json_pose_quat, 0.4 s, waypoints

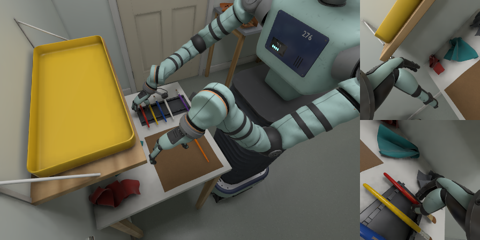R 551 -234 33, 0 0 -100, 100 0 0, 21, tips 13 22 104, 17 56 105, 3 57 105. L 548 122 245, 0 0 -100, -100 0 0, 81, tips 13 10 103, 18 -89 104, 3 -90 105. Base. Camera 626 338 709, -26 -54 -80, -92 40 3
{"right": {"position": [0.551, -0.234, 0.033], "rotation": [0.000, 0.707, 0.707, 0.000], "gripper": 0.021, "thumb": [0.013, 0.022, 0.104], "index": [0.017, 0.056, 0.105], "middle": [0.003, 0.057, 0.105]}, "left": {"position": [0.548, 0.122, 0.245], "rotation": [0.000, 0.707, -0.707, -0.002], "gripper": 0.081, "thumb": [0.013, 0.010, 0.103], "index": [0.018, -0.089, 0.104], "middle": [0.003, -0.090, 0.105]}, "base": [0.000, 0.000, 0.000]}

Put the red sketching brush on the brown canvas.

{"right": {"position": [0.551, -0.234, 0.025], "rotation": [0.001, 0.707, 0.707, 0.000], "gripper": 0.020, "thumb": [0.013, 0.023, 0.104], "index": [0.017, 0.054, 0.105], "middle": [0.003, 0.055, 0.105]}, "left": {"rotation": [0.000, 0.707, -0.707, -0.001]}}
